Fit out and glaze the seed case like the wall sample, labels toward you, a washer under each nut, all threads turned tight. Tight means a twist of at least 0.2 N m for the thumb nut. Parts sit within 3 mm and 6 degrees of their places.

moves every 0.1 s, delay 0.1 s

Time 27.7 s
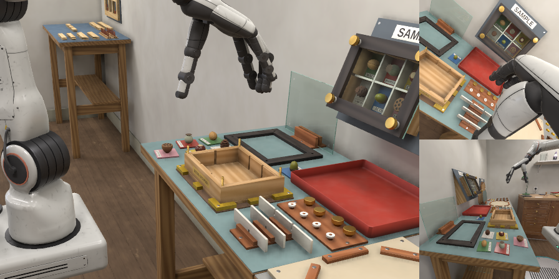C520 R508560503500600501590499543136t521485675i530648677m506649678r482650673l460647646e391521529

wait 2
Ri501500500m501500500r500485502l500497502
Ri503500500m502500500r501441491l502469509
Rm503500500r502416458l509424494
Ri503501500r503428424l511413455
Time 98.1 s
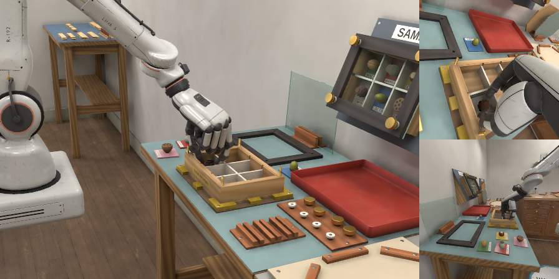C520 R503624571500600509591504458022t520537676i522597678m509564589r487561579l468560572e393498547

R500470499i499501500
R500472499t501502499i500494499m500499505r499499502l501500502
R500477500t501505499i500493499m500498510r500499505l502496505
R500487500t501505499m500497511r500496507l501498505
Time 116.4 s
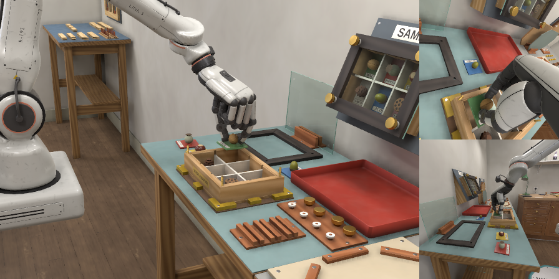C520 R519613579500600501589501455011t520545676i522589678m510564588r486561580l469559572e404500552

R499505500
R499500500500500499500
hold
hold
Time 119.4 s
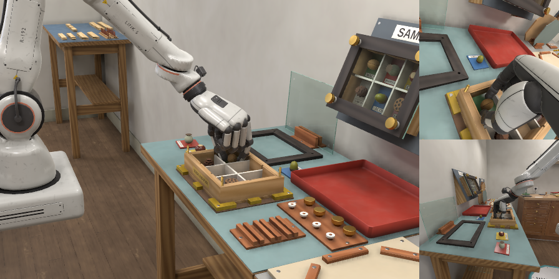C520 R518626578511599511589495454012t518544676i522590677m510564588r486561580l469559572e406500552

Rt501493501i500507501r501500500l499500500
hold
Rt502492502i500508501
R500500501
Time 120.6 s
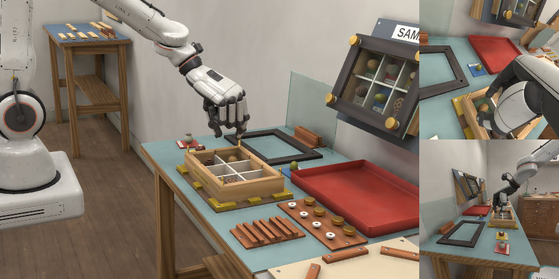C520 R514611587510599509588495452016t522541676i522595677m509562603r486557592l470555583e397499550

R474500544498503504500i499500501m500500503
R474500543498503504500t500498500
R474500543498503504500
R474500543499502504500
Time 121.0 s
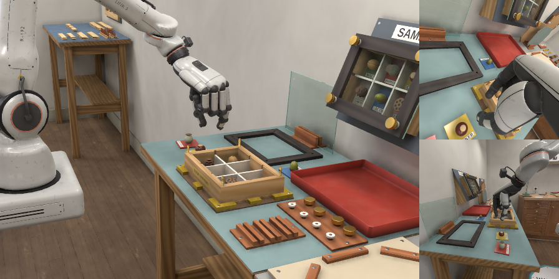C520 R503610605507600505585497448018t521539677i522595678m509561605r486557593l470555584e399499555

R473500544499502504500
R474501541498503504500
R479508533499502504500
R485516524500501503500
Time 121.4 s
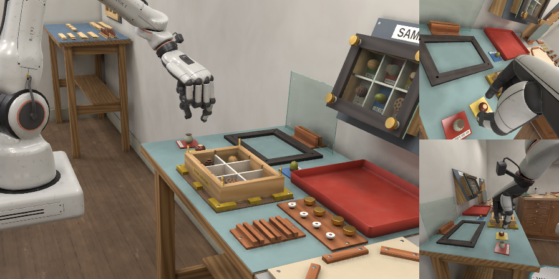C520 R491610624503600501583498444018t521539677i522595678m509561605r486557593l470555584e403501564

R491523512
R496526504
R499523500
R499516499
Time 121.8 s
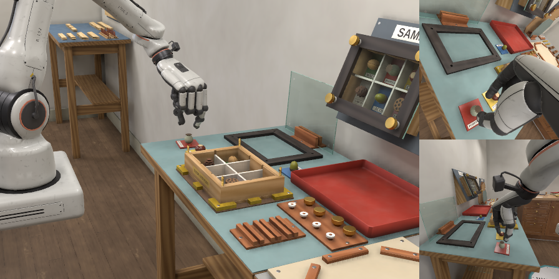C520 R487619631501600500582500443018t521539677i522595678m509561605r486557593l470555584e406504571

R499508498i500499500
hold
R500499499500500500500
hold
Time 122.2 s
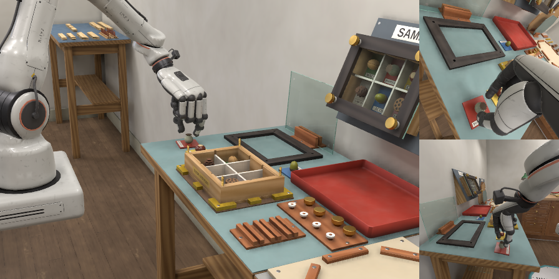C520 R487624631500600501582500443018t521539677i522595678m509561605r486557593l470555584e408505573

R500500499t500498500i500502500m499500500
R500507499t500497500
R500514499
R500515499
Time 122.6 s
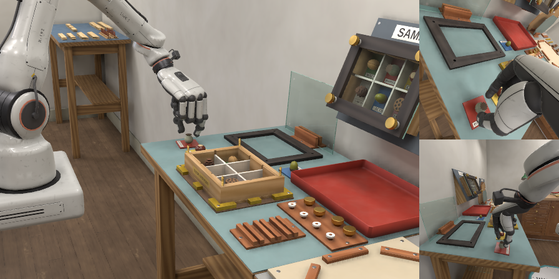C520 R487626631500600501582500443020t521537677i522595678m508562605r486557593l470555584e408505574

R499513499
R499507499i500501500
hold
R500500498
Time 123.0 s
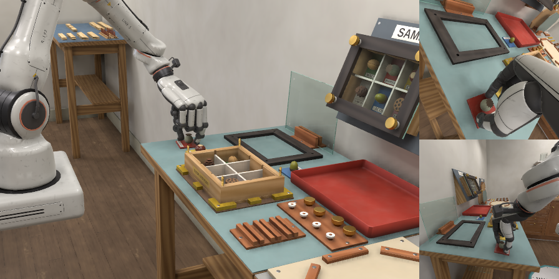C520 R487631631500600501582500443021t521536677i522596678m508562605r486557593l470555584e410506576

R500500499500500501500m499500500
R500500499i500502500
hold
Rm499500500
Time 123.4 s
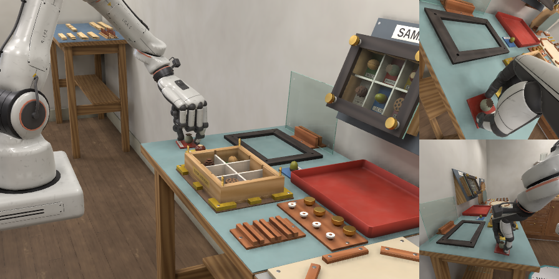C520 R487631631500600500582500443022t521536677i523596678m508562605r486557593l470555584e410507576

R500501499i499502500
Rm499500500
hold
R499501498
Ri499503500m499500500
hold
Ri500503500m498498500
R500501499m499499501
Ri499503500
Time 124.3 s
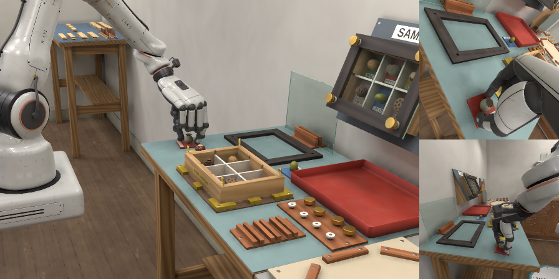C520 R487631631500600500582500443021t521536677i524597678m506561606r486557593l470555584e410506576

Ri498502500m500500502
Ri498501500
Rm500499501
Ri498500500m500499501
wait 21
Rt501506500i499497501m502503498
Rt501511500i499492501
Rt500512500i499490500
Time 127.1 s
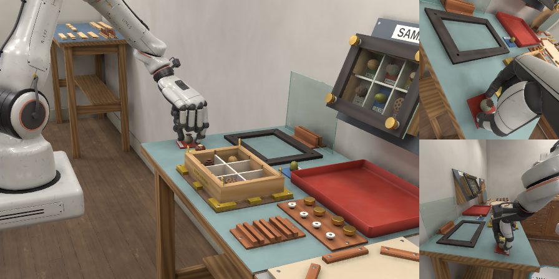C520 R487631631500600501582500443019t521539677i522597678m508560606r486557593l470555584e410506576

Rt500504500i500487500
Rt500501499i500497499m500500499
Rt500504498i500497498m500500496r500500497l501501497
Rt501509497i501496497m500499495r500500496l501501496
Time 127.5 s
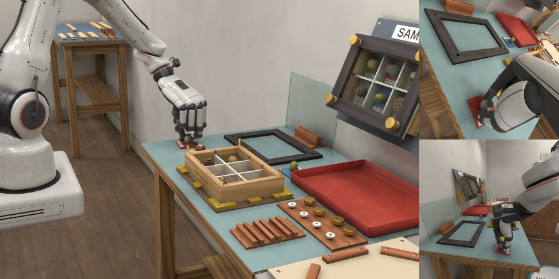C520 R487631631500600500582500443011t522543677i522588678m509562605r486557593l470555584e410506576

Rm500500495r500500496
Rt501510498i501493499m500500495r500500496l501501496
Rm500500496r500500496
Rm500500496r500500496l501501497
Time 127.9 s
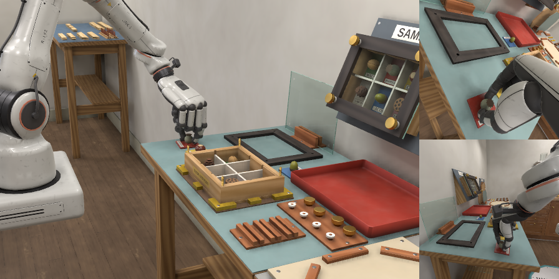C520 R487631631500600500582501443009t522545676i522588678m509562599r486557588l470557579e410507577

Rm500500496r499501496l500501497
hold
R499496498m500500496r500501496l500501497
R499488498i501494498m500500496l500501497
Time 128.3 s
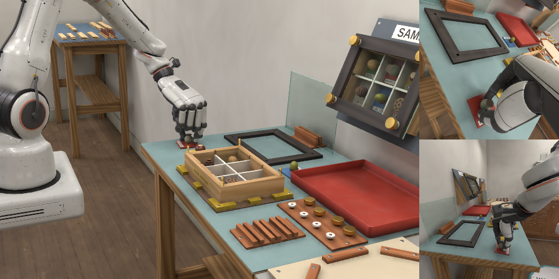C520 R487631631500600500582500443009t522545676i522588678m509562594r486558584l470558576e410507576

R500475499i501493498m500501496r500501497l500501497
R500463500
R503459493t500508498m500502498r499502499l500501499
R509462482
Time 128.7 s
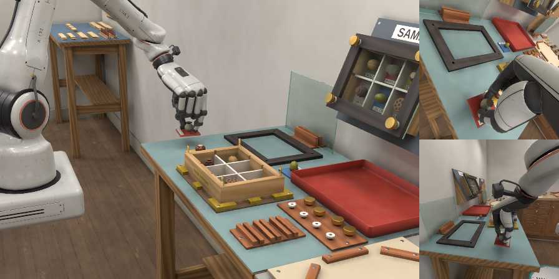C520 R487619631500600501582501443009t522545676i522589678m509563590r486559580l469559573e407504572

R517472471500499500500
R522486461500498500500t501508498r500502499
R524498456500498500500
R525500455500498499500
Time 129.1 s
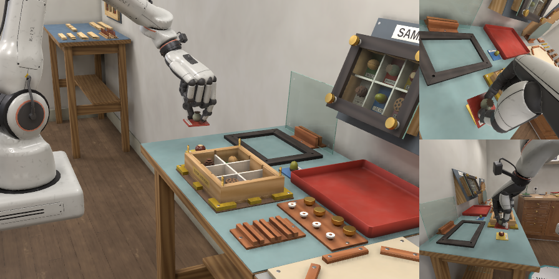C520 R495610617499600501583501445010t522545676i522589678m509564589r486561580l469560572e403501562

R525500455499498499500
R525500455499498499500
R525500454
R524500454500499499500
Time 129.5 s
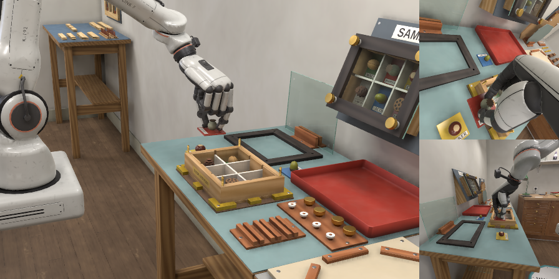C520 R506610598499600501585501448010t522545676i522589678m509564589r486561579l469560572e401500556

R525499455499498498500
R526499454499498498500
R525500456499498499500
R524500457499498499500
